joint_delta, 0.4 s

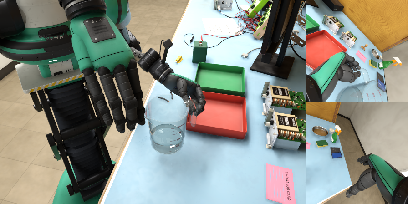R joints 111 17 -83 78 -107 88 -120, 553 9 1297, 0 0 -100, 100 0 0, 96, tips 15 -12 123, 21 106 124, 4 106 125, -13 107 122, -28 104 102. L joints -25 18 2 141 -18 -58 130, 432 286 1065, 90 -31 -30, -23 -93 29, 4, tips 12 -41 124, 21 -58 125, 4 -62 125, -13 -65 121, -28 -59 109. Torso joints 373. Camera 866 -110 1557, -67 39 -63, 51 86 -1

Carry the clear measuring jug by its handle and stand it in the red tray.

R501501500501500501500500 L396576721492746571475496t512471485i499511496m500507497r500507498l500500500
